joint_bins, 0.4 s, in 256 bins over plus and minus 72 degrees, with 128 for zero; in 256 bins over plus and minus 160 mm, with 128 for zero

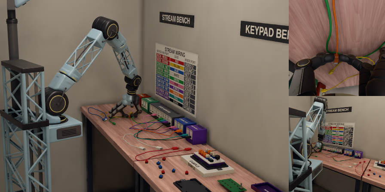R joints 0 38 18 108 6 28 -141, 700 226 11, 8 27 -96, -86 51 7, 10, tips 0 -18 158, 30 125 157, 0 15 161, -30 125 157. Torso joints 469. Base. Camera -899 -2158 818, 57 79 -23, 81 -58 1

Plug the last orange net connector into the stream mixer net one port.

128 127 128 128 128 129 128 0 128 130 126 128 124 132 128 125 125 128 123 132 128 128 128 128
